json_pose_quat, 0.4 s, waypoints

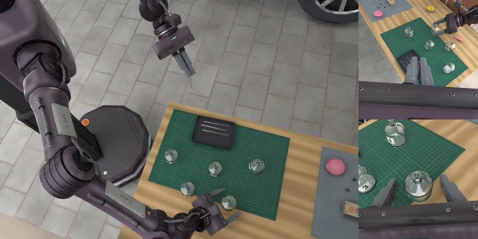R 388 -717 31, 81 5 -59, 6 -100 0, 78. L 445 -362 285, 10 -78 -61, -99 -13 0, 4. Camera 258 -793 971, 12 41 -91, 89 -45 -9
{"right": {"position": [0.388, -0.717, 0.031], "rotation": [0.014, -0.891, -0.025, -0.454], "gripper": 0.078}, "left": {"position": [0.445, -0.362, 0.285], "rotation": [0.291, 0.674, -0.594, 0.330], "gripper": 0.004}}

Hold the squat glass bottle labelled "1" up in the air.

{"right": {"position": [0.389, -0.717, 0.031], "rotation": [0.014, -0.891, -0.025, -0.453], "gripper": 0.038}, "left": {"gripper": 0.000}}
